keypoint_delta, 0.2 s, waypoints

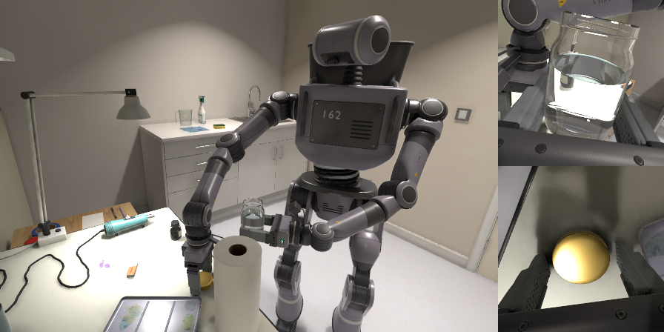R -122 552 591, 2 100 0, -21 0 -98, 78. L 8 411 653, -97 1 26, 26 -1 97, 70. Camera 566, 1 33 94, 100 -3 0

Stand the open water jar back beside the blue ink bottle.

R500491501501501498499499499 L500500500497499490502499510
